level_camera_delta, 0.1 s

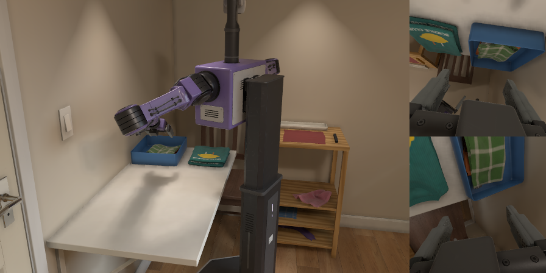R -56 509 2049, -43 90 8, -89 -44 15, 94. L -209 531 1700, 17 64 75, -98 -1 22, 94. Base. Camera 1526, 0 31 95, 100 0 0

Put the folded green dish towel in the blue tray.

done
